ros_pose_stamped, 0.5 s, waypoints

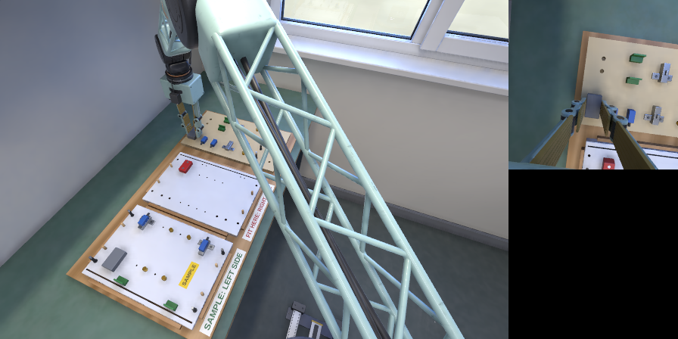R 672 764 63, 0 0 -100, 0 -100 0, 35. Camera 51 239 750, 59 24 -78, 38 -93 0
pose: {position: {x: 0.6717, y: 0.7643, z: 0.0633}, orientation: {x: -1.000, y: 0.000, z: 0.001, w: 0.001}}
gripper: {position: 0.0349}

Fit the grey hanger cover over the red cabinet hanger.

pose: {position: {x: 0.5976, y: 0.7342, z: 0.1033}, orientation: {x: -1.000, y: 0.000, z: 0.000, w: 0.000}}
gripper: {position: 0.0009}
